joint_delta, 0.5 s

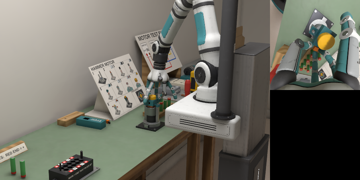R joints 30 11 131 8 37 -14, 406 -173 983, 5 6 -100, 93 -37 2, 22, tips 0 -19 146, 97 -32 141, 12 15 148, -11 15 147, -97 -32 141. Torso joints 722. Base. Camera -528 1589 1594, 49 -82 -27, -86 -52 0

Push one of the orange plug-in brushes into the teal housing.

R489533454442516453500t500500501i513496491m499500499r500500500l487496491 B500500500
